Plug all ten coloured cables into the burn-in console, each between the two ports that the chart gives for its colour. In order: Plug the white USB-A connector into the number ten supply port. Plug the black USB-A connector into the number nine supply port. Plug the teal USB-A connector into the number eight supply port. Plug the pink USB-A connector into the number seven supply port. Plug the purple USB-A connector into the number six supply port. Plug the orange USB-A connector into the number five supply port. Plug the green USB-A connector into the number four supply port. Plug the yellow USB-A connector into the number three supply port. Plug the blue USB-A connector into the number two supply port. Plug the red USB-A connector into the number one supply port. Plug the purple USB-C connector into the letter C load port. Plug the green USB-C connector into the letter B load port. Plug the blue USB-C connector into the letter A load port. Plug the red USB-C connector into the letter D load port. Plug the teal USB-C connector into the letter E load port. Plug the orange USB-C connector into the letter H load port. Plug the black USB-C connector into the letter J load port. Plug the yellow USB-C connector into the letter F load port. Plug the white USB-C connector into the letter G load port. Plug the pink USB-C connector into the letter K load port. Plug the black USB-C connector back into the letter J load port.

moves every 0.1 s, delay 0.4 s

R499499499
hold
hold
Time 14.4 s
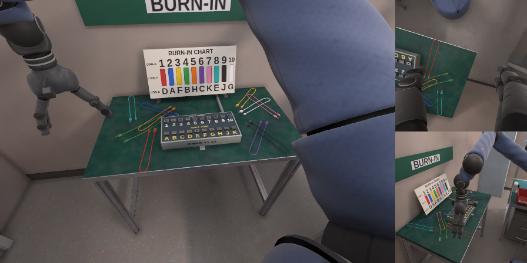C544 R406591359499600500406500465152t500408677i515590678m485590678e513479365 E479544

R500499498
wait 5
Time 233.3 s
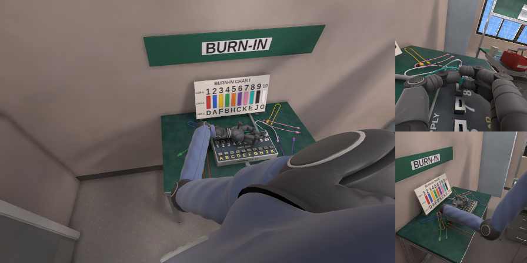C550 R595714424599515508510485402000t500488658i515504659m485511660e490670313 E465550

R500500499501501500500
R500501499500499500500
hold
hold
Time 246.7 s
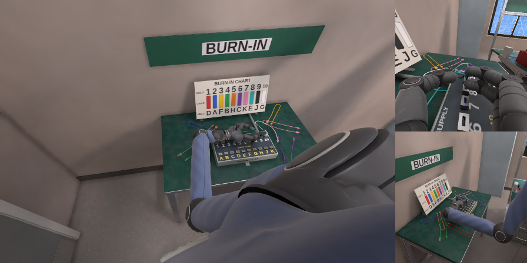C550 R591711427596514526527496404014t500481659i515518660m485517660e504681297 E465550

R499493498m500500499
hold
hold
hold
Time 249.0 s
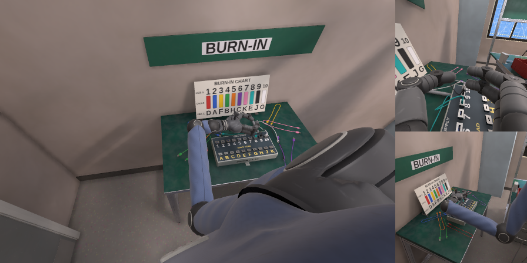C550 R585687425595514527528496404020t500478659i515521660m485520660e507682293 E465550

R516507514491488504500e512505494
R516506514490486504500e516505492
R516505515489484503500e520506491
R516503515487482502500e523506491
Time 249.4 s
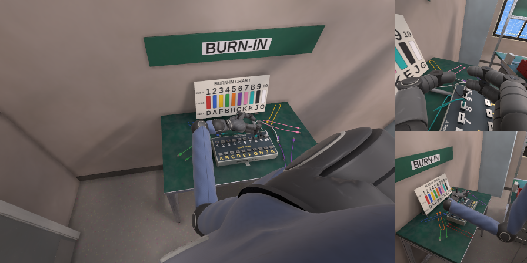C550 R590690429592520533536490407020t500478659i515521660m485520660e512684292 E465550

R515502514486480501500e525506490
R513500513485478500500e526506489
R511498510484477499500e527506489
R509495507483475497500e528505489
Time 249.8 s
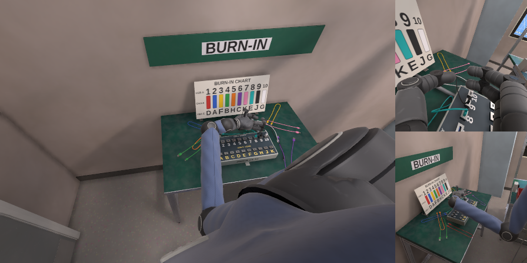C550 R596694437583531547554478419020t500478659i515521660m485520660e519686288 E465550

R506492505481474495500e529504490
R503491503480473493500e529503493
R501488502480472491500e528503497
R499486500480471489500e526502500
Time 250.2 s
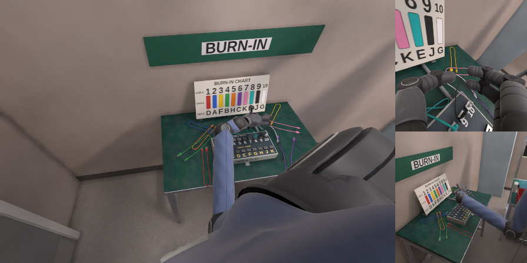C550 R601695443566543561575461446020t500478659i515521660m485520660e529688284 E465550

R498484498480470488500e524501503
R498484495481471487500e523500505
R498485491482472487500e521499505
R499485488483474487500e517499506
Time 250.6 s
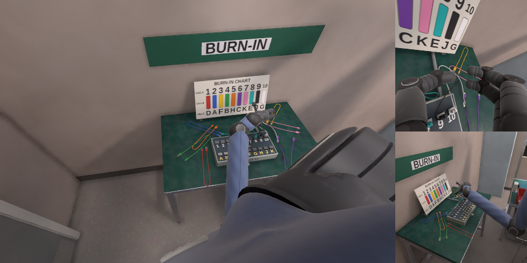C550 R602691445547556568581442492020t500478659i515521660m485520660e540690282 E465550

R500485486484475488500e513498507
R501486485485477488500e510499508
R501488484486479489500
R501489484488481491500
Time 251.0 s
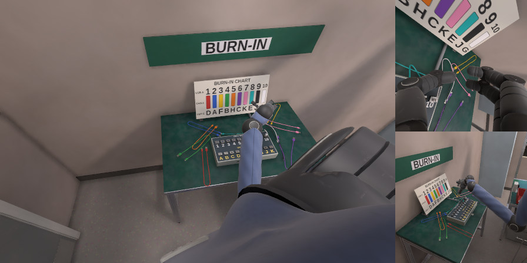C550 R600686443531568567562432540020t500478659i515521660m485520660e551689283 E465550

R502490485489484492500
R501491487491487493500
R502492489493490495500
R502494491495492497500
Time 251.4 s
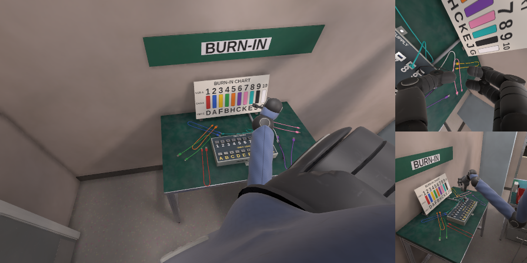C550 R600682437523577560532436570020t500478659i515521660m485520660e557689284 E465550

R501496494496495498500
hold
R500498498
hold
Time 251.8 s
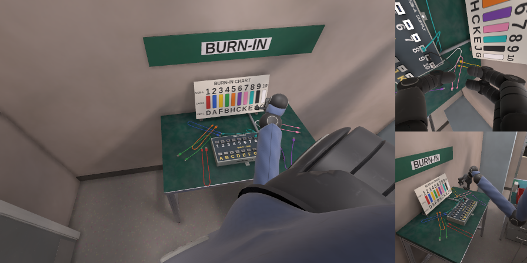C550 R601679432520582554512443581020t500478659i515521660m485520660e559689286 E465550

hold
hold
hold
hold
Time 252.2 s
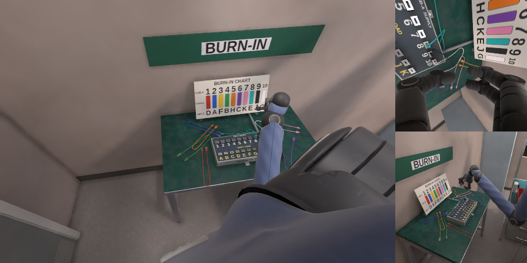C550 R601679431519583553509445583020t500478659i515521660m485520660e560688286 E465550

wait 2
R502500500496500501500
R506503502491500503500
R514507507482500507500
R519509510476500509500
R519508510476499509500
R516506507479499508500
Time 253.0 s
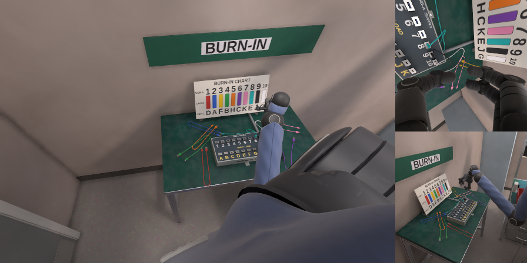C550 R602679431519585549510449585020t500478659i515521660m485520660e563687290 E465550

R511503504484500506500e501484542
R505500500492500503500e493491526
Re495497510
R500498498
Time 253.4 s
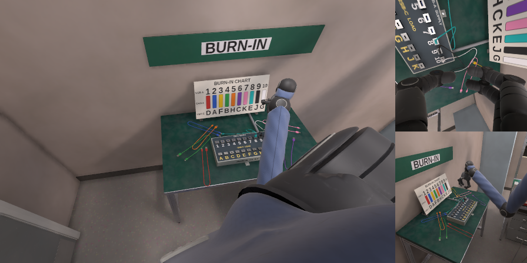C550 R609684434507598520513479597020t500478659i515521660m485520660e570680312 E465550

hold
hold
hold
hold
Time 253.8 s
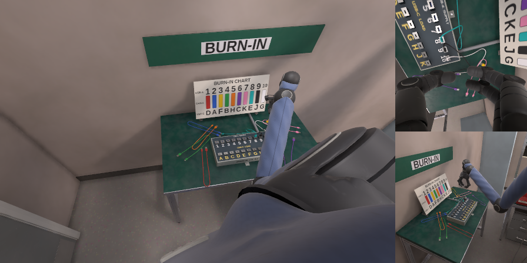C550 R611685434503600509514490599020t500478659i515521660m485520660e568678318 E465550

R502499499504501497500
R504499499507501495500
R503499498
R501498499502500499500
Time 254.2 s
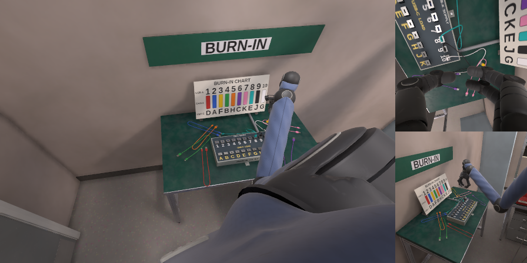C550 R611686435503599510514490599020t500478659i515521660m485520660e568678318 E465550

hold
hold
hold
B498496500
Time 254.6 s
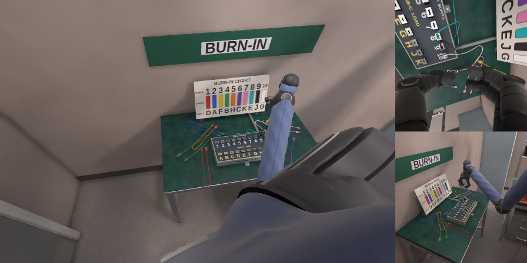C550 R613686435508598516514484598020t500478659i515521660m485520660e568680314 E465550

B495489500
B491482500
B487475500
B485468500
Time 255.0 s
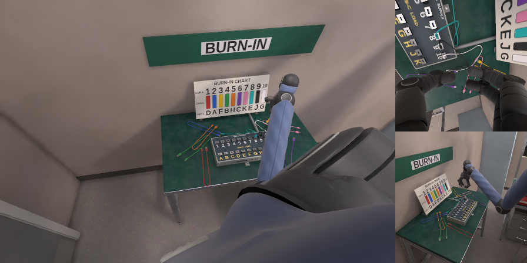C550 R613686435508598516514483598020t500478659i515521660m485520660e569680314 E465550

B482463500
B480460500
B479457500
B479456500
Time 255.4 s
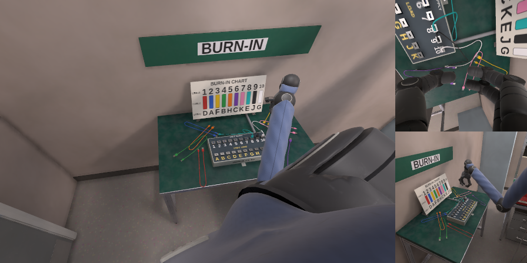C550 R614686435508598516514483598020t500478659i515521660m485520660e572680315 E465550

B480457500
B481460500
B482464499
B484469499
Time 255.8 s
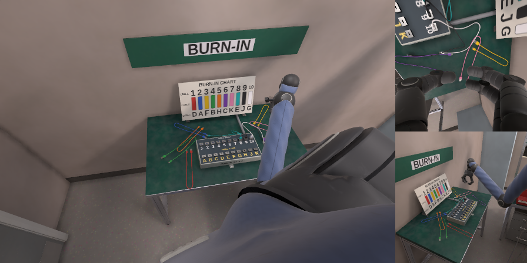C550 R613686435508598516514483598020t500478659i515521660m485520660e571680315 E465550

B488475500
B492482500
B495489500
hold
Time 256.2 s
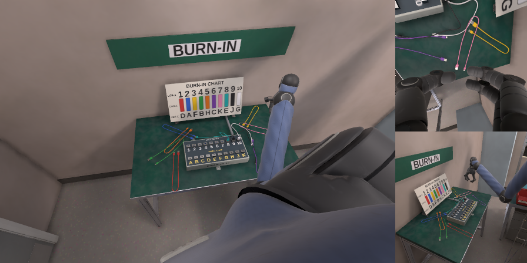C550 R612686435508598516514483598020t500478659i515521660m485520660e569680314 E465550

R499498498
hold
hold
hold
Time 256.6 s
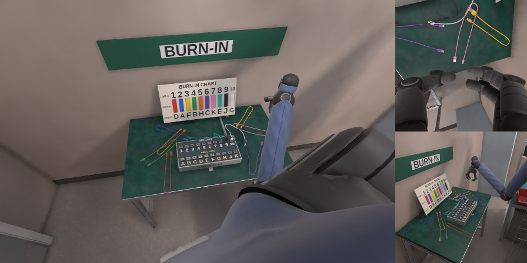C550 R611686435508598516514483598020t500478659i515521660m485520660e567680314 E465550

R501504499
R501511499
R501523499499499501500
R501533500498499503500
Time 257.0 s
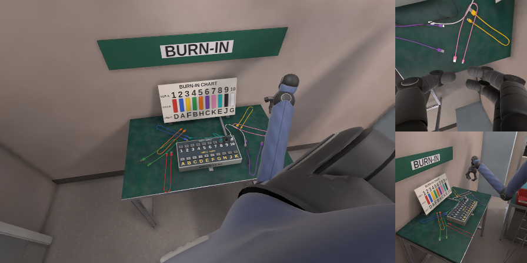C550 R613686435508598516514483598020t500478659i515521660m485520660e569680314 E465550

R502545500496498507500
R503552501494498508500
R501554501493500505500
R500551499494503500500
